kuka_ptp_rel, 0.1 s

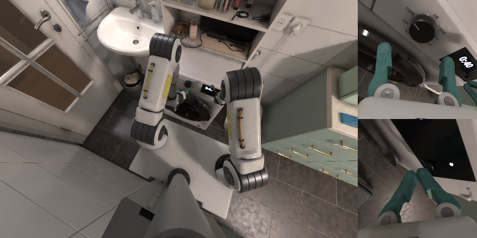R joints -38 49 -19 115 -16 -12 -27, 492 -44 794, 51 7 -86, 83 -32 47, 0. L joints 7 50 3 141 -3 -73 -155, 437 187 827, 88 -1 -47, 22 -88 42, 72. Torso joints 637. Camera -5 24 1513, 33 15 -93, 41 -91 0

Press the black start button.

R: PTP_REL {A1 -2.48, A2 -2.08, A3 -1.36, A4 3.28, A5 1.21, A6 -0.75, A7 -0.27}
R: GRIP(40.0)
